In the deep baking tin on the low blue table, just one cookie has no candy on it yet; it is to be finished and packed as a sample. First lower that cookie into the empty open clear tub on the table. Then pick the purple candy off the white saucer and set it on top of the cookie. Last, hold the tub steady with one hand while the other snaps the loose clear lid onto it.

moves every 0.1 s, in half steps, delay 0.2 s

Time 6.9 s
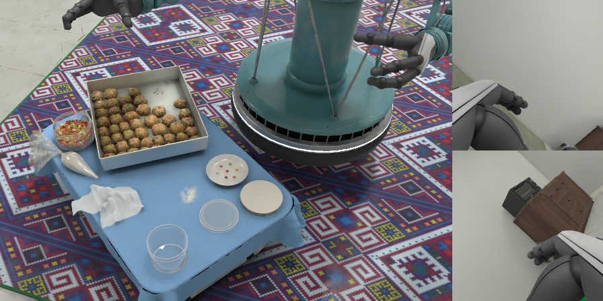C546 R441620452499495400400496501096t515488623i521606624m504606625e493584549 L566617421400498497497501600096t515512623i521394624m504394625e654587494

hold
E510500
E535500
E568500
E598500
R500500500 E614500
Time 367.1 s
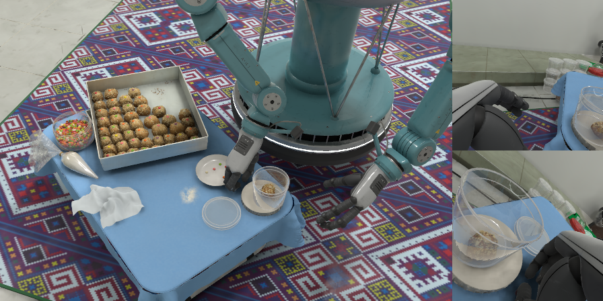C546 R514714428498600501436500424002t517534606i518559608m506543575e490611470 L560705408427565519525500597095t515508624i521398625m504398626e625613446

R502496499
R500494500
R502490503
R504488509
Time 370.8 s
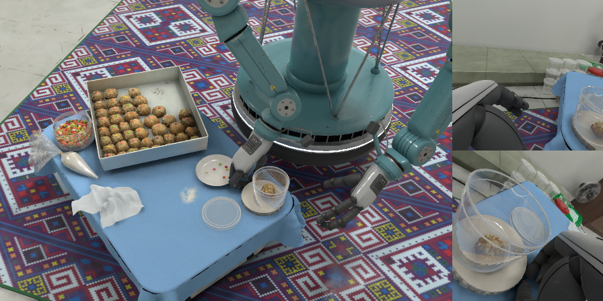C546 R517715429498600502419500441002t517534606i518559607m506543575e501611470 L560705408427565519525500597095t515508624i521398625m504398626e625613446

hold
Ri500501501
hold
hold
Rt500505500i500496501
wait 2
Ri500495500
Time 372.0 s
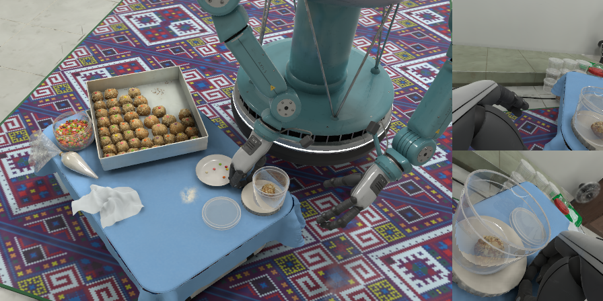C546 R517715429498600502419499441000t517538607i519554608m506543575e501611470 L561705408427565519525500597095t515508624i521398625m504398626e625613446

hold
Rt500501500i500499500m500500497
Rm500500497
Rt501501500
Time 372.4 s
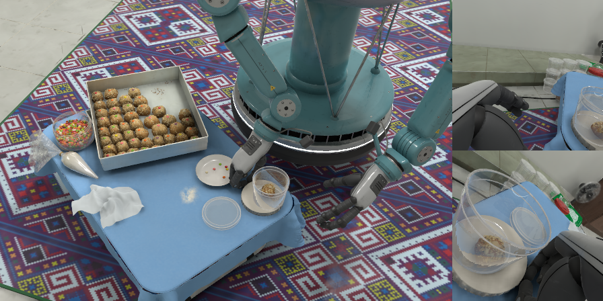C546 R517715429498600502419500441000t517538606i519554607m506543572e501611470 L560705408427565519525500597095t515508624i521398625m504398626e625613446

hold
hold
hold
hold
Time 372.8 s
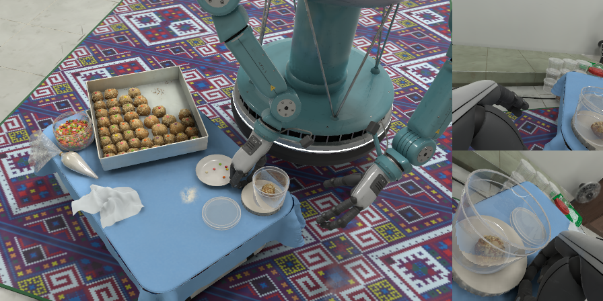C546 R517715429498600502419500441000t518538606i519554607m506543569e501611470 L561705408427565519525500597095t515508624i521398625m504398626e625613446

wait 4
R500500503
R500496503
R498492504
R498486501
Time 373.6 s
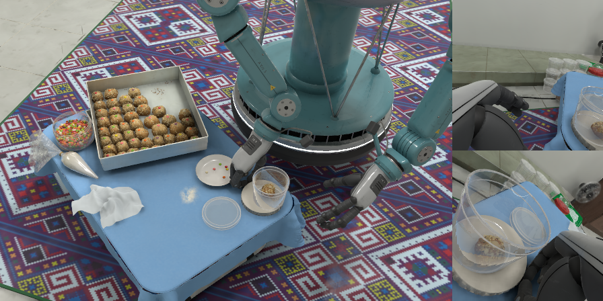C546 R517715430498600502419500441000t518538606i519554608m506543569e500611470 L560705408427565519525500597095t515508624i521398625m504398626e625613446

R497484502
R497482502
R498482504
R498484504
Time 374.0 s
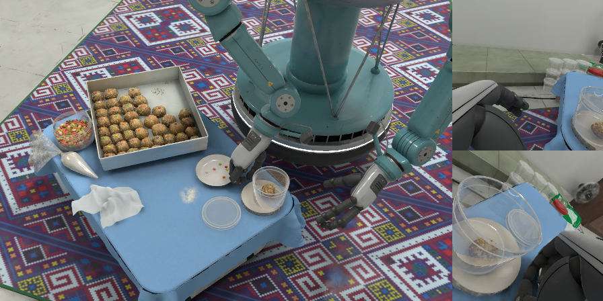C546 R516712430498600502419500441000t518538606i519554608m506543569e495612471 L561705408427565519525500597095t515508624i521398625m504398626e625613446

R497488502e480498497
R498490501
hold
hold
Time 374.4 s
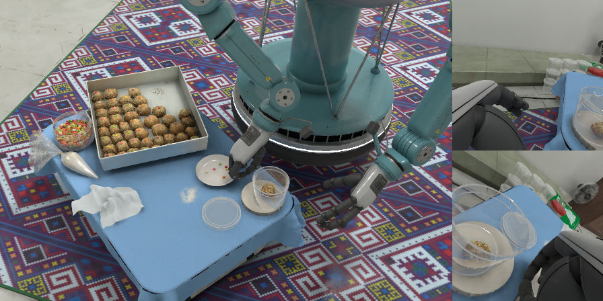C546 R516709431498600502419500441000t518538606i519554608m506543569e491611471 L560705408427565519525500597095t515508624i521398625m504398626e625613446

hold
R500500500500496500500
R498500497500492500500
R495498494499488498500
R493498490499482498500
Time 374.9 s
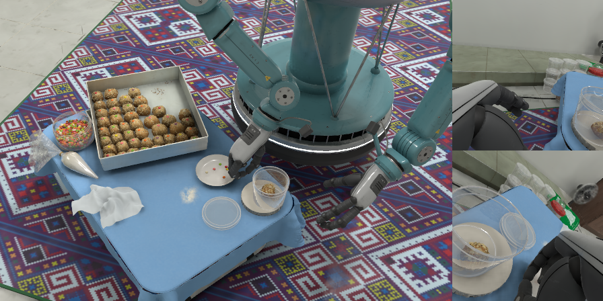C546 R516709431498600502420500440000t518538606i519554608m506543569e490611471 L561705408427565519525500597095t515508624i521398625m504398626e625613446

R489498488499476498500
R489498485499472498500
R489498485498470497500
R491500484498468497500
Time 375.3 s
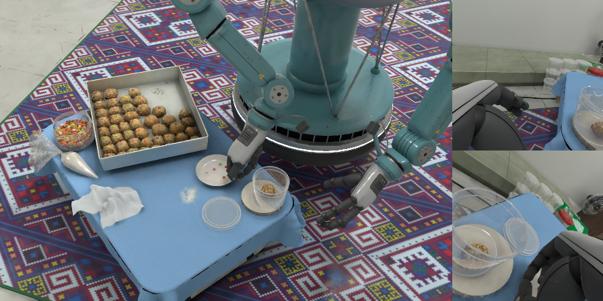C546 R514708428499600501429500429000t518538606i519554608m506543569e484610471 L561705408427565519525500597095t515508624i521398625m504398626e625613446

R493500483499468498500e472488486
R496500481499468498500
R499500481499468498500
R498502484499470498500
